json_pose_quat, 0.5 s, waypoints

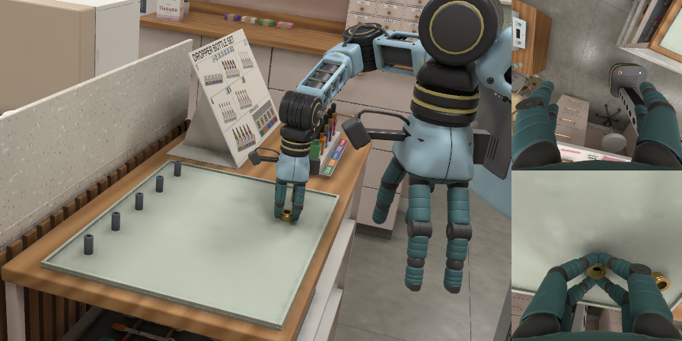R 386 -227 883, 0 0 -100, -8 -100 0, 0, tips 18 -4 129, 19 8 130, -19 6 130, -19 -7 130. L 357 404 1162, 0 0 -100, 0 -100 0, 112, tips 19 66 131, 19 -66 131, -19 -66 131, -19 66 131. Base. Camera 585 973 1459, -10 -92 -38, -99 6 10
{"right": {"position": [0.386, -0.227, 0.883], "rotation": [0.001, 0.999, -0.043, -0.001], "gripper": 0.000, "thumb": [0.018, -0.004, 0.129], "index": [0.019, 0.008, 0.130], "middle": [-0.019, 0.006, 0.130], "ring": [-0.019, -0.007, 0.130]}, "left": {"position": [0.357, 0.404, 1.162], "rotation": [0.000, 1.000, 0.000, -0.001], "gripper": 0.112, "thumb": [0.019, 0.066, 0.131], "index": [0.019, -0.066, 0.131], "middle": [-0.019, -0.066, 0.131], "ring": [-0.019, 0.066, 0.131]}, "base": [0.000, 0.000, 0.000]}

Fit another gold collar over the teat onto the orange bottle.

{"right": {"position": [0.386, -0.228, 0.905], "thumb": [0.018, -0.003, 0.129], "index": [0.019, 0.003, 0.128], "middle": [-0.019, -0.007, 0.121], "ring": [-0.019, -0.002, 0.128]}, "left": {"position": [0.358, 0.404, 1.162]}}
